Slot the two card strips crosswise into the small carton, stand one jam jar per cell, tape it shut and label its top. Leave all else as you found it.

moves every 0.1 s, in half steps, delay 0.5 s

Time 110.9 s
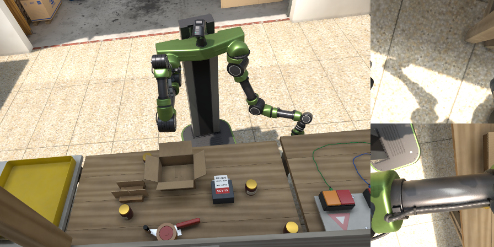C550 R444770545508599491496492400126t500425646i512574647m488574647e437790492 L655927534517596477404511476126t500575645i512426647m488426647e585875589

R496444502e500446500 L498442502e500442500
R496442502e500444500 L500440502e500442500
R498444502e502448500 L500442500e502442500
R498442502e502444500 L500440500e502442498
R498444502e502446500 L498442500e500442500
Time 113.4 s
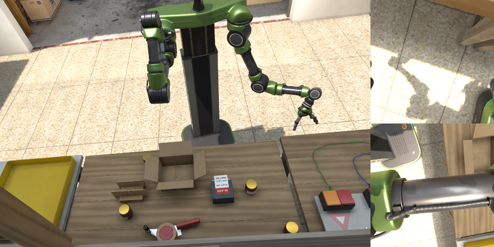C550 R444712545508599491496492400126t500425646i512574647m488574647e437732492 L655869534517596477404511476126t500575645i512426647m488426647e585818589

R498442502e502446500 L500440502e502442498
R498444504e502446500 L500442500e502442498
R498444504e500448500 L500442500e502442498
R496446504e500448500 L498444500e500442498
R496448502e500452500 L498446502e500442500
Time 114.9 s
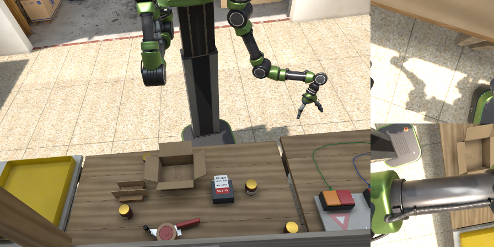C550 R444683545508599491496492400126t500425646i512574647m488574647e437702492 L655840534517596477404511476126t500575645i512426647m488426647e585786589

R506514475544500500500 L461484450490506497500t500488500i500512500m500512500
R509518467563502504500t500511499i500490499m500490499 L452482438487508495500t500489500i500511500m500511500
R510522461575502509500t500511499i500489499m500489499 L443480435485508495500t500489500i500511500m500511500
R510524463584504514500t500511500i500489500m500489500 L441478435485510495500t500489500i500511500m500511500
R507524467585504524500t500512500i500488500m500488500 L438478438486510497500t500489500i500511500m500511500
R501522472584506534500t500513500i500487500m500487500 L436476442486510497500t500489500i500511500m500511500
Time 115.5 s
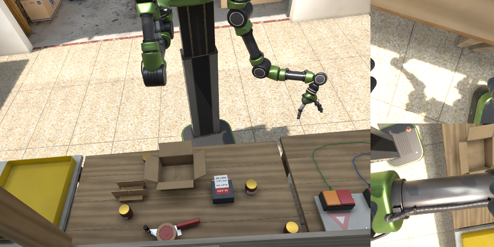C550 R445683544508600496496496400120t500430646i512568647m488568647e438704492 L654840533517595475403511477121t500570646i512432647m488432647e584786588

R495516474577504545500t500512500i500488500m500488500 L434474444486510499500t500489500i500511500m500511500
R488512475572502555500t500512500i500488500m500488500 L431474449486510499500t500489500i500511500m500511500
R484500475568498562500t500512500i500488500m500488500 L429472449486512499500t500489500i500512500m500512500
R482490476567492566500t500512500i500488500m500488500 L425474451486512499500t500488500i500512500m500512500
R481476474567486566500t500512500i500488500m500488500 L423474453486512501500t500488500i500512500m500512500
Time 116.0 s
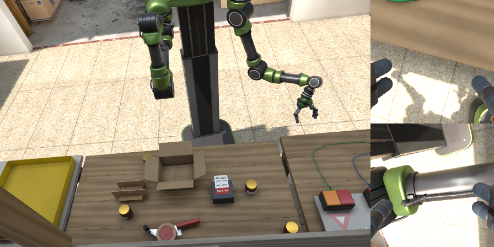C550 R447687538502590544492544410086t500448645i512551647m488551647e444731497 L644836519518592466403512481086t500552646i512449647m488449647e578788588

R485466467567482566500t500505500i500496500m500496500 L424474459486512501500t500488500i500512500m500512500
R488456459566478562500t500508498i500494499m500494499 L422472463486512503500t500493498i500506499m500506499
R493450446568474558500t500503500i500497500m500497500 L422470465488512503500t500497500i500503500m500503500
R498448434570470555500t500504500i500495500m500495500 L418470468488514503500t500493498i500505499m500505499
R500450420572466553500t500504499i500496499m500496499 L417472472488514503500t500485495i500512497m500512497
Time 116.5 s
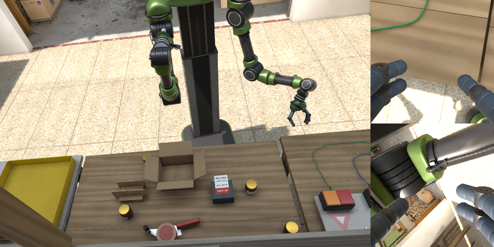C550 R445688534476553582468575442049t500467646i512533647m488533647e449753508 L630831508516589457402512487053t500536646i512466647m488466647e571790588

R505456405573464549500t500516495i500488497m500488497 L415472474488514503500t500497499i500503499m500503499
R510462395575462543500t500503499i500497499m500497499 L415472478488514505500t500504502i500498501m500498501
R517474382574460539500t500509498i500493499m500493499 L414470482490514505500
R522484373576458535500t500491503i500505502m500505502 L414470486490516505500i500497501m500497501
R527500361577458531500 L413470490490516505500
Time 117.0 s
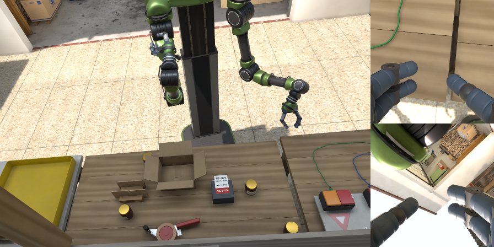C550 R442679525452496587441576471031t500476645i512524646m488524646e451765519 L615826500511585448401510494031t500524645i512476647m488476647e565792590

R530516352579458526500 L413470492491516507500
R535534348581458522500 L413470496491516507500
R537552348582460518500 L413470498493516507500
R543574347584462514500 L414470502493516507500
R547594347588466512500 L414470506493518507500
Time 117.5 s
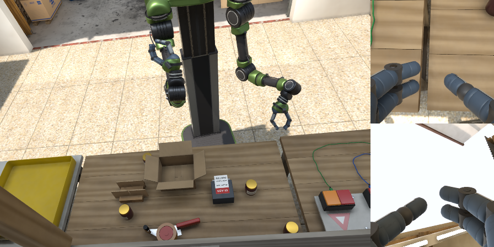C550 R444670503442442557424565489015t500485643i512517645m488517645e452775530 L598821495504581442400507503027t500522646i512478647m488478647e560793592

R550616352591472509500 L416470508493518507500
R553634360591478509500 L421470512493518507500
R554648376592486511500 L429474513495514507500
R556660392592492513500 L443478512496512504500
R557674410592498519500 L463486508
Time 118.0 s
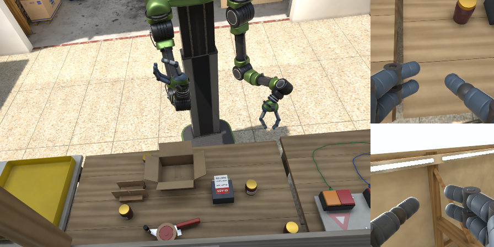C550 R452676471445417500417555500028t500477645i512522646m488522646e451782540 L581815494494578438401504514028t500523646i512478647m488478647e556794596

R557686426594500521500
R555698444593500525500
R551704463593500525500
R547710485591500523500
R539712504590500517500
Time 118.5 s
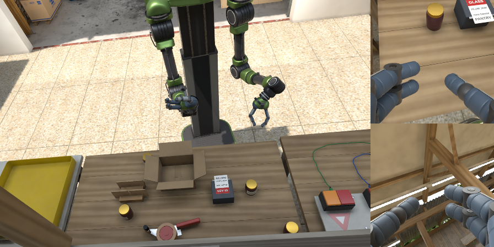C550 R463703442454431444412544518028t500477645i512522646m488522646e451787551 L566809495485575435403501524028t500523646i512478647m488478647e552794599

R528710523591500505500
R518708540592504491500
R510698559588510477500
R503686574585518468500
R498668587580526460500
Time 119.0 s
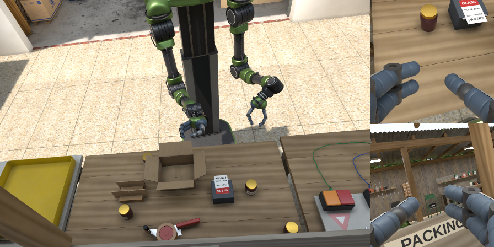C550 R474743429462472412407510536028t500477645i512522646m488522646e450790561 L563809495483575436403500526028t500523646i512478647m488478647e552794600

R498654599576536456500
R499634609572544453500
R501618614566552453500
R503596610558554458500
R504576600551552463500
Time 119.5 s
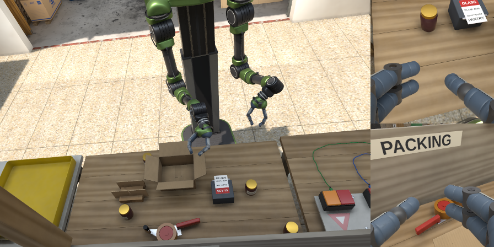C550 R478785436460529413408492539028t500477645i512522646m488522646e449792568 L563809495483575436403500526028t500523646i512478647m488478647e552794600

R506552580537544472500
R506534560526534479500
R504518536515520488500
hold
hold
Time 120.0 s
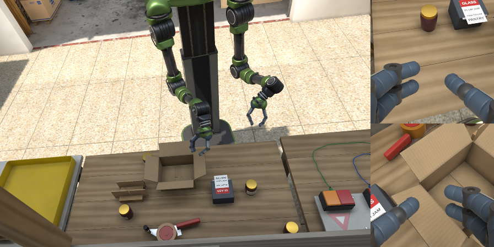C550 R478815460457579455423495564028t500477645i512522646m488522646e449793570 L563809495483575436403500526028t500523646i512478647m488478647e552794600

hold
hold
hold
hold
R498498502 L498498504
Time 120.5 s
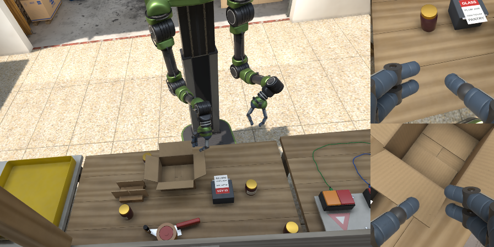C550 R479821469460588475435492576028t500477645i512522646m488522646e449793570 L563809495483575436403500526028t500523646i512478647m488478647e552794600

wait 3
R498498502 L498498502
hold
hold
B502500497
B508501490
B516501479
B526501468
L499502494500500500500 B534501457
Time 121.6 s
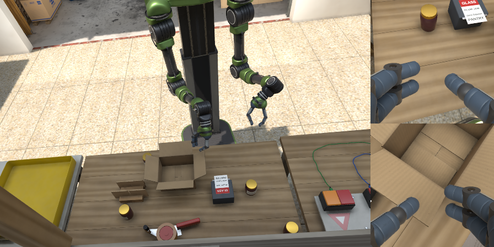C550 R479821470460589476435492576028t500477645i512522646m488522646e449793570 L563809496483575436403500526028t500523646i512478647m488478647e552794600

B541502448
R498502496 B547502439
B552501433
B556501429
B558501426
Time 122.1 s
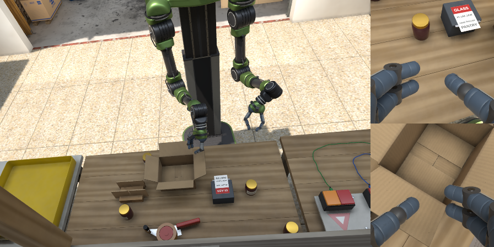C550 R470820464459588478441493580028t500477645i512522646m488522646e448793567 L556808484478574437405500533028t500523646i512478647m488478647e552794591

B559501424
B558500424
B556501427
B553501432
B549501438
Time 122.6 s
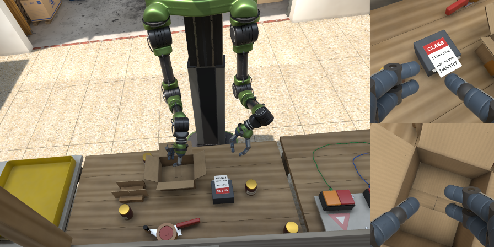C550 R439821446455588489462492592028t500477645i512522646m488522646e442793553 L527809445464574444416500554028t500523646i512478647m488478647e549794553

B543501445
B536502453
B528502463
B520501474
B511500485
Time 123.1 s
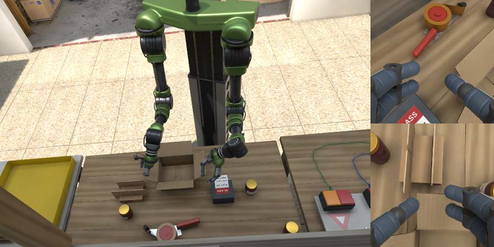C550 R399821437454589501487492599028t500477645i512522646m488522646e431793539 L484809412450574455433500574028t500523646i512478647m488478647e534794510

hold
hold
hold
hold
hold
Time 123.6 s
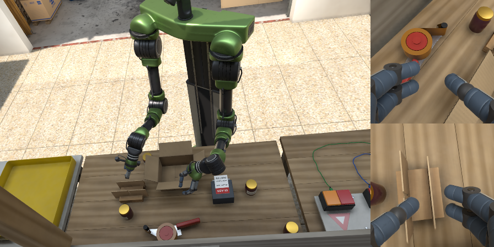C550 R378821436454589508501492600028t500477645i512522646m488522646e422793532 L459809400445574463444500583028t500523646i512478647m488478647e520794487

hold
hold
hold
hold
hold
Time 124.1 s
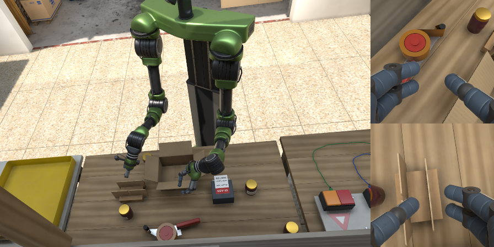C550 R378821437454589508502492600028t500477645i512522646m488522646e422793532 L458808400444574463444500583028t500523646i512478647m488478647e519794486

hold
hold
R502522502
R506546503
R511578505
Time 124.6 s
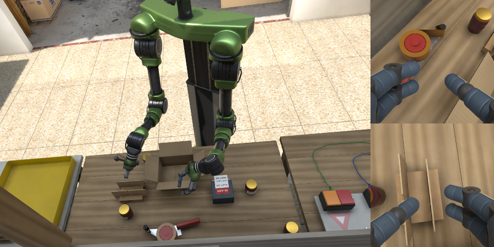C550 R377821437454589508502492600028t500477645i512522646m488522646e422793531 L458808400444574463445500583028t500523646i512478647m488478647e519794486

R512596503
R512608503
R512610503
R512598503498500498500
R510584503
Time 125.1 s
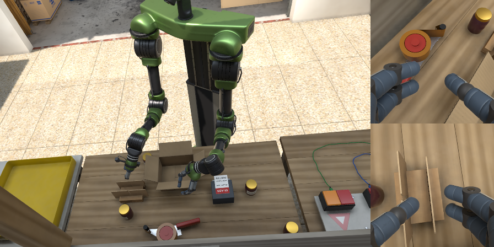C550 R378825437454589508502492600028t500477645i512522646m488522646e422793532 L458809400444574463445500583028t500523646i512478647m488478647e519794486

R508568503
R506558503
R504538504
R502520502500500500500
hold
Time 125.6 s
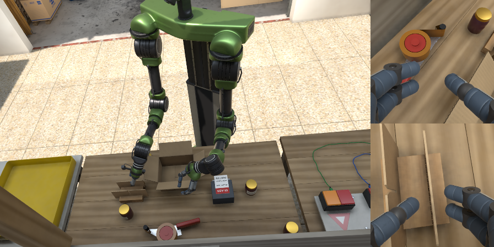C550 R380846437454589508502492600028t500477645i512522646m488522646e423793535 L458809400444574463444500583028t500523646i512478647m488478647e519794486

Rt500504500i500496500m500496500
Ri500495500m500495500
Rt500504500
Rt500504500i500495500m500495500
Rt500504500i500495500m500495500
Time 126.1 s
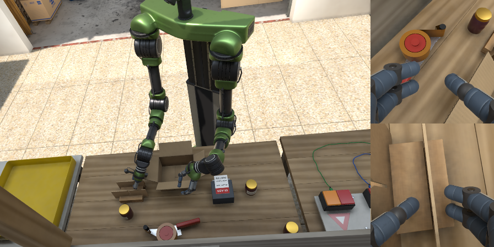C550 R381855437455589508502493600028t500477645i512522646m488522646e423793535 L458808400444574463444500583028t500523646i512478647m488478647e519794486

Rt500504500i500495500m500495500
Rt500504500i500495500m500495500
Rt500504500i500495500m500495500
Rt500504500i500495500m500495500
Rt500504500i500495500m500495500
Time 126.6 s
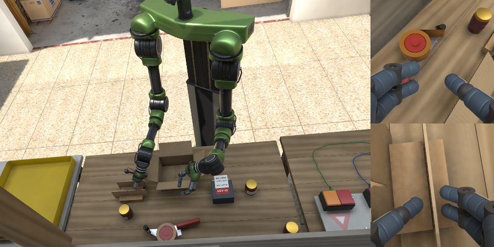C550 R381855437455589508502492600017t500482645i512516647m488516647e423793535 L458808400444574463444500583028t500523646i512478647m488478647e519794486

Rt500504500i500495500m500495500
Rt500504500i500496500m500496500
Rt500502499i500498499m500498499
Rt500508496i500494497m500493497
Rt500514492i500489494m500489494
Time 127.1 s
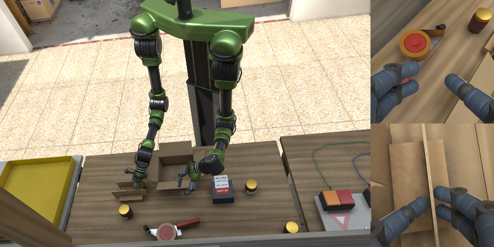C550 R381855437455589508502492600004t500488645i512509647m488509647e423793535 L458808400444574463444500583028t500523646i512478647m488478647e519794486

Rt500515492i500489494m500488494
Ri500488494m500488494
Rt500514494
hold
hold
R502476502
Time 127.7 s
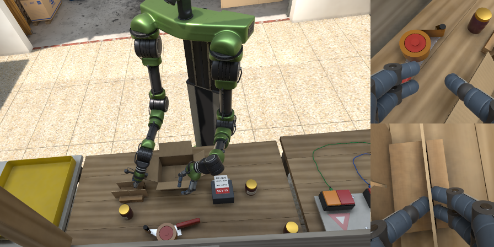C550 R381855437455589508502492600000t500491644i512506646m488506646e423793535 L458808400444574463445500583028t500523646i512478647m488478647e519794486

R502454502
R502426502
R500408502
R500386502500496500500
R498376502500490500500
R496394502500474500500
R492426505500456500500
R490458505500442500500
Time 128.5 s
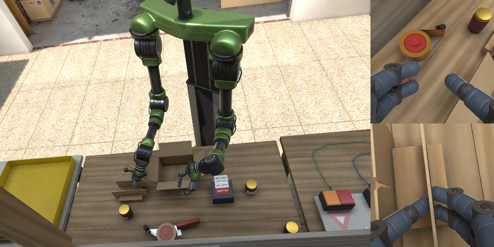C550 R381849437455589508502492600000t500491645i512506646m488506646e423793535 L458808400444574463445500583028t500523646i512478647m488478647e519794486

R488476505500434500500
R488486505500432500500
R486490505498432500500
R486492505498432500500
R486492503498432500500
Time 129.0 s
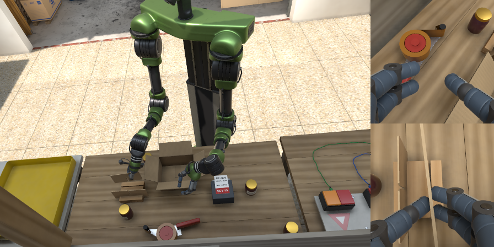C550 R381829437454589502491493599000t500491645i512506646m488506646e423793536 L458809400444574463445500583028t500523646i512478647m488478647e519794486

R488492503500430500500
R488490503500430500500
R486492503500430500500
R486492503498430500500
R486492501498432500500
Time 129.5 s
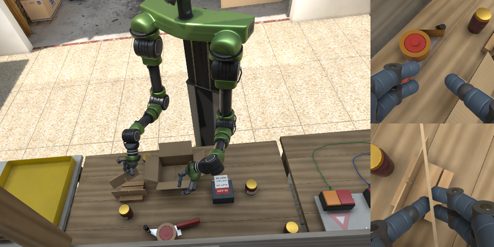C550 R378826437458589482448493585000t500491645i512506646m488506646e423794541 L458808400444574463445500583028t500523646i512478647m488478647e519794486

R486492501500432500500
R486492501500436500500
R488492503500442500500
R490492503500452500500
R494494503500464500500
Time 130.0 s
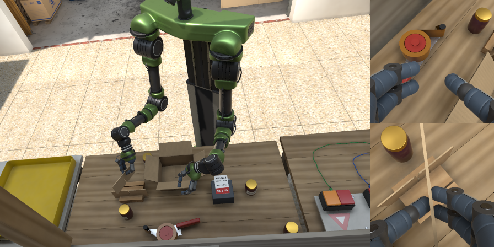C550 R376825437471589465415493551000t500491645i512506646m488506646e420794539 L458808400444574463445500583028t500523646i512478647m488478647e519794486

R496496502500478500500
hold
hold
hold
hold
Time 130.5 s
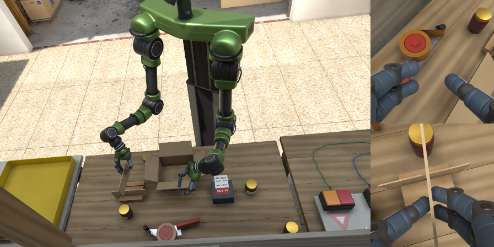C550 R374823437488589455401493512000t500491645i512506646m488506646e413792532 L458808400444574463445500583028t500523646i512478647m488478647e519794486

R501510486
R501522470
R502532460502500500500
R500534464
R502534476
R501536488
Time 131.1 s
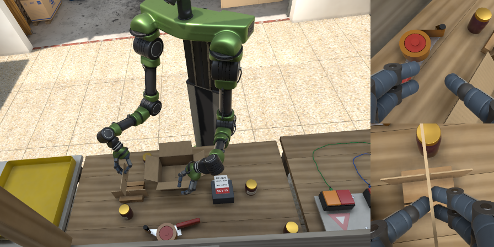C550 R373823437493589454400493502000t500491645i512506646m488506646e411791530 L458808400444574463444500583028t500523646i512478647m488478647e519794486

R502536496
R502538500
R502538502
R500536502
R500534502
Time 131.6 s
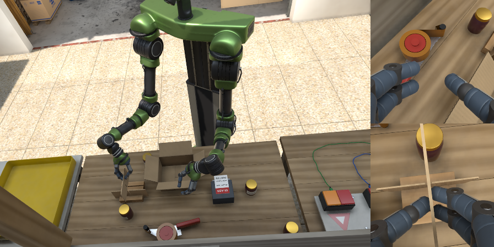C550 R373829431493589455400493502000t500491645i512506646m488506646e409790526 L458809400444574463444500583028t500523646i512478647m488478647e519794486

R500532502
R500532502
R502532502
R502534502
R500532502
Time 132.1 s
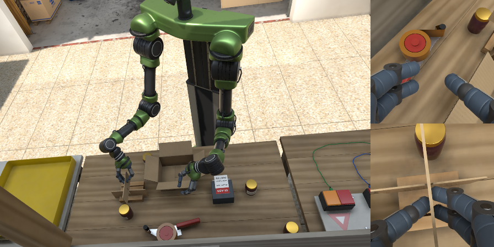C550 R373836430493589455400493502000t500491645i512506646m488506646e409790526 L458808400444574463444500583028t500523646i512478647m488478647e519794486

R500532502
R500530502
Rt500513494m500487494
Rt500510495i500492496m500490495
R500504502t500503499i500497499m500497499
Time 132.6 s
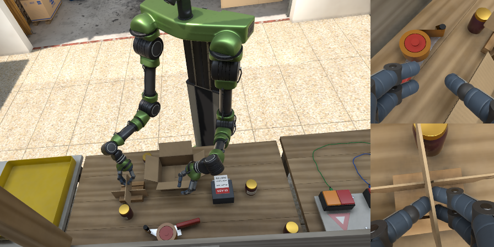C550 R373843430493589455400493502000t500491644i512506646m488506646e410790526 L458808400444574463445500583028t500523646i512478647m488478647e519794486

Rt500499500i500501500m500501500
Rt500498500i500502500m500502500
Rt500497500i500503500m500503500
Rt500496500i500504500m500504500
Rt500488500i500513500m500513500
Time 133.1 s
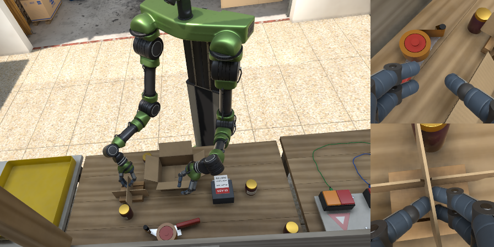C550 R373849430493589455400493502000t500491644i512506646m488506646e409790526 L458808400444574463444500583028t500523646i512478647m488478647e519794486

Rt500490501
hold
hold
R502498502
hold
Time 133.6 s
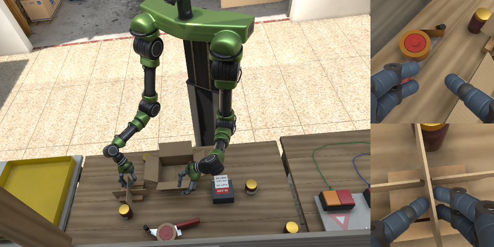C550 R373849430493589455400493502005t500488645i512509646m488510647e409790526 L458808400444574463444500583028t500523646i512478647m488478647e519794486

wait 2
R501478506 L483506508500504498500
R501458508 L459514514500508496500
R499432514498502500500 L430524523501514492500
R496416517496502500500 L406530529501518488500
R480406518488510501500 L391536535501522486500
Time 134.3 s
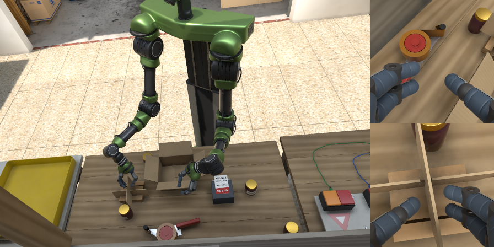C550 R373849430493589455400493502026t500478646i512521646m488522647e409790526 L458808400444574463444500583028t500523646i512478647m488478647e519794486

R460404518480516500500 L383538538501524486500
R439408518470526499500 L379540538501524486500
R427412515462532500500 L379540538501524486500
R425420513460532500500 L377540538501524486500
R431428511462530500500 L379540540503524486500
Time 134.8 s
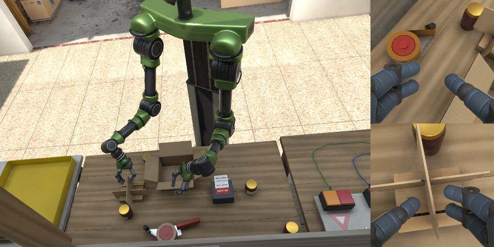C550 R373838432492588454400493503026t500478646i512521646m488522647e410791528 L447813403446577467451502587028t500523646i512478647m488478647e517794484

R445444509468524499500 L379540538503524486500
R459458508476520500500 L379540538503524486500
R474474505 L379540538501524486500
R488486503492506501500 L379540538501524486500
L383538538501524486500
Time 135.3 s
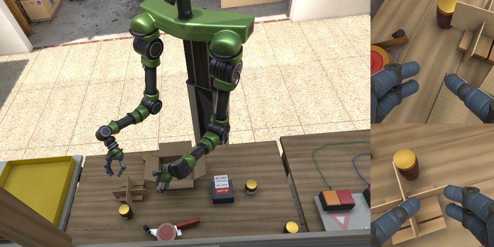C550 R360821434483577438403496522026t500478646i512521646m488522647e411792534 L423821410449583476466506594028t500523646i512478647m488478647e509792476

L389536535501522488500
L407530531501518490500
L430522525501514492500
L459512516
hold
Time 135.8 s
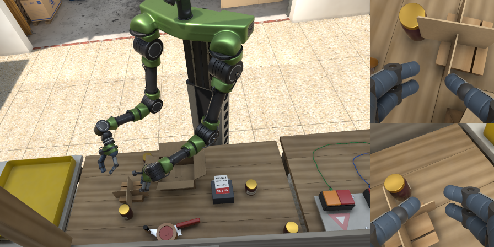C550 R353814435476568431405500533026t500478646i512521646m488522647e412793537 L398830417455588485483508598028t500523646i512478647m488478647e493787467

L494500505500502500500
hold
hold
hold
hold
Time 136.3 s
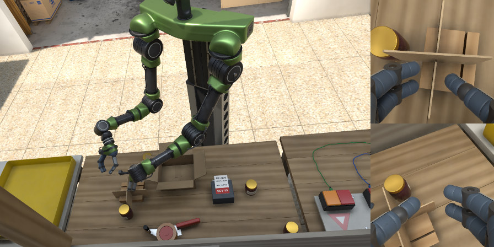C550 R353814435476568431405500533026t500478646i512521646m488522647e412793537 L382835423460591490494508600028t500523646i512478647m488478647e476778461

L504498500
R504498500 L506498497
hold
hold
R504498500
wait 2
L504516502500498500500
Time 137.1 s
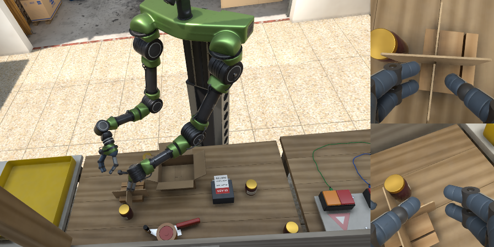C550 R353814435476568431405500533026t500478646i512521646m488522647e412793537 L382835423460591491494508600028t500523646i512478647m488478647e476777460

L504536502500494500500
L506558501500492500500
L508570501500490500500
L508570501
L508564503500494500500
L508554501
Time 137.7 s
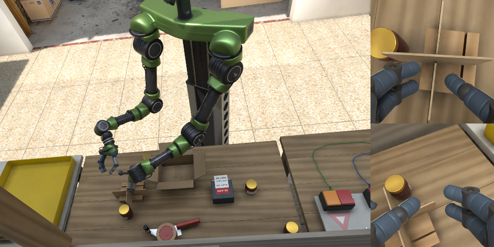C550 R353814435476568431405500533026t500478646i512521646m488522647e412793537 L382836422460591491494508600028t500523646i512478647m488478647e476777460

L508546501
L506530501
hold
hold
Lt500495500i500504500m500504500
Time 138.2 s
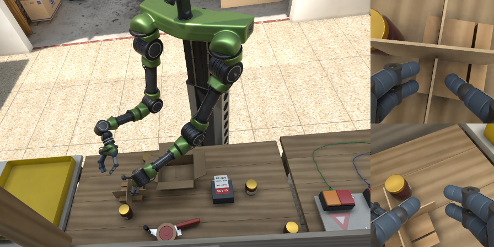C550 R353814435476568431405500533026t500478646i512521646m488522647e412793537 L383850422461591489489507599028t500523646i512478647m488478647e476777460

Li500505500m500505500
Lt500494500
Lt500494500i500505500m500505500
Lt500495500i500505500m500505500
Lt500494500i500505500m500505500
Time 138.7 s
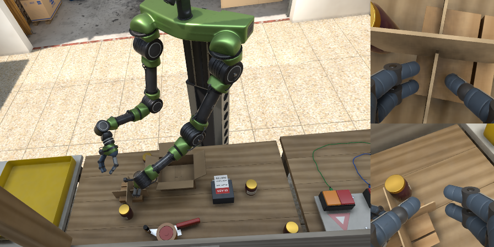C550 R353814435476568431405500533026t500478646i512521646m488522647e412793537 L383855423461591489488507599028t500523646i512478647m488478647e475777460

Lt500494500i500505500m500505500
Lt500494500i500505500m500505500
Lt500494500i500505500m500505500
Li500505500m500505500
Lt500499500i500505500m500501500
